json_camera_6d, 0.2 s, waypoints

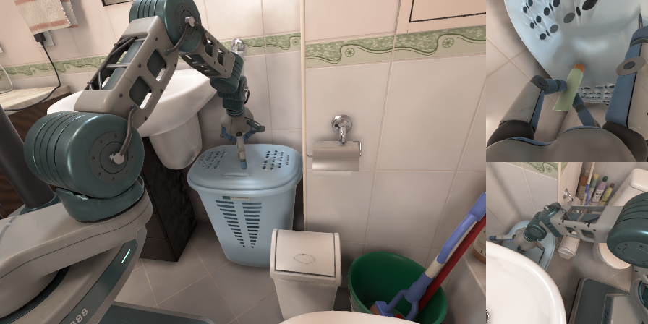R -12 -87 962, 7 47 88, -99 15 0, 14, tips 0 -14 157, 125 0 138, 0 18 154, -125 0 138. Camera 1016, -13 -86 -50
{"arm": {"position": [-0.012, -0.087, 0.962], "rotation": [0.133, 0.869, -0.476, -0.988, 0.151, -0.001], "gripper": 0.014, "thumb": [0.000, -0.014, 0.157], "index": [0.125, 0.000, 0.138], "middle": [0.000, 0.018, 0.154], "ring": [-0.125, 0.000, 0.138]}}

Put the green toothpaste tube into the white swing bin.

{"arm": {"position": [0.007, -0.047, 0.869], "rotation": [-0.164, 0.895, -0.415, -0.963, -0.054, 0.263], "gripper": 0.001, "thumb": [0.000, -0.009, 0.155], "index": [0.125, 0.000, 0.138], "middle": [0.000, 0.012, 0.151], "ring": [-0.125, 0.000, 0.138]}}
